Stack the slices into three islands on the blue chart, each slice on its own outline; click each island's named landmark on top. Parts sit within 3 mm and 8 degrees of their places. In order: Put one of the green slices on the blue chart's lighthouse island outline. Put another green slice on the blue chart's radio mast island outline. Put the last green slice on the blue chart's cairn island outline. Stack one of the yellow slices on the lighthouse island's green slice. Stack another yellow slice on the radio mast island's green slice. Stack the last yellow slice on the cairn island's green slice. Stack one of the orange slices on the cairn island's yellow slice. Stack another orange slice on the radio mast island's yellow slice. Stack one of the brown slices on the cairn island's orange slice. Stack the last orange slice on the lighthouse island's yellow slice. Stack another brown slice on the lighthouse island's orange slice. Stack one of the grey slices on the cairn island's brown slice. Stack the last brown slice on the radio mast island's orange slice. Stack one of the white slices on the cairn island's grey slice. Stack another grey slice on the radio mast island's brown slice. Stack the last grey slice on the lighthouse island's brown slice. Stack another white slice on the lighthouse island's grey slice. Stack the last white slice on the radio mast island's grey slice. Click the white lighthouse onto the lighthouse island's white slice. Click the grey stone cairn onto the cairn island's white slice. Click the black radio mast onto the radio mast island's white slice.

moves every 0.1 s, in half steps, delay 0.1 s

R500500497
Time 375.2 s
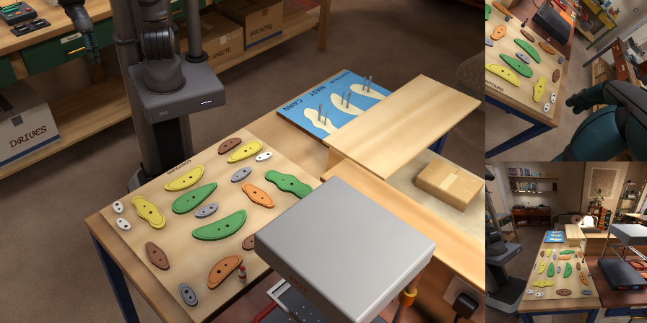C544 R404651512500600500538500408081t513490603i518589604m503590605e424627602

R514500495500496500500t500506501i500494501m500494500
R536500487500492500500t500511501i500489501m500488500
R570500473500484500500t500511501i500487501m500488500
R602500459500476500500t500502500i500498500m500501500
R626500440500472500500t500516500i500491500m500496500
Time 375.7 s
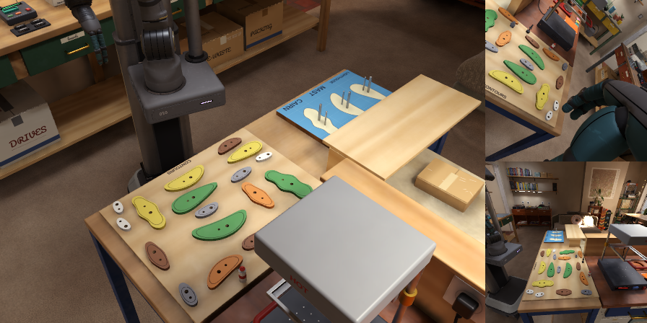C544 R411651509500600500543500410065t513500605i518577606m503578605e424627601

R635500426500470500500t500502500i500499500
R632500413500472500500t500503500i500498500m500495500
R626502402500474500500t500505500i500497500m500498500
R613506395499478498500t501525497i500484499m500493500
R597512394499482498500t500498500i500500499m500498500
